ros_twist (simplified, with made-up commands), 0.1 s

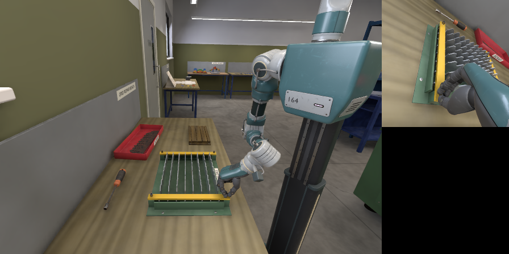R 276 -93 59, -1 -1 -100, 64 -77 1, 0, tips 15 38 124, 24 51 125, 6 54 125, -10 43 56, -22 42 51. Base. Camera 676 290 553, -48 -79 -38, -86 51 2

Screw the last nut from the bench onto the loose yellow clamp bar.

twist: {linear: {x: 0.000, y: 0.000, z: 0.000}, angular: {x: 0.00, y: 0.00, z: 0.00}}
gripper: {position: 0.000}
thumb: {thumb_x: -0.009, thumb_y: -0.061, thumb_z: 0.030}
index: {index_x: 0.010, index_y: 0.039, index_z: 0.019}
middle: {middle_x: 0.002, middle_y: 0.029, middle_z: 0.019}
ring: {ring_x: 0.000, ring_y: 0.000, ring_z: 0.000}
little: {little_x: 0.000, little_y: 0.000, little_z: 0.000}
cmd_vel: {linear: {x: 0.000, y: 0.000}, angular: {z: 0.00}}
